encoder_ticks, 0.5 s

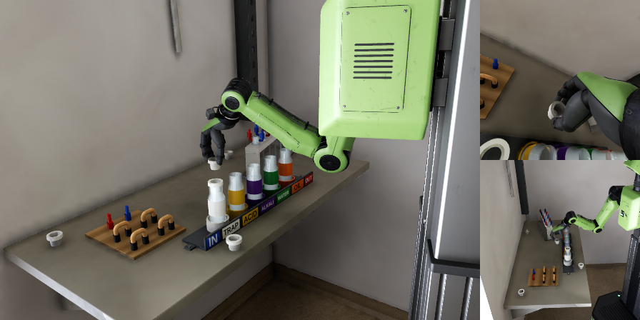R joints 8 23 123 -101 40, 472 -304 950, 1 0 -100, 80 -60 1, 32, tips 14 23 124, 24 70 125, 6 71 125, -10 43 56. Torso joints 755. Base. Camera 29 759 1344, 31 -89 -33, -95 -31 -4
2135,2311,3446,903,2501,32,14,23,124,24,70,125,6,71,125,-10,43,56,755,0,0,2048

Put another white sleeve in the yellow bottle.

2033,2319,3615,829,2528,17,17,44,119,23,59,122,6,60,121,-10,43,56,755,0,0,2048
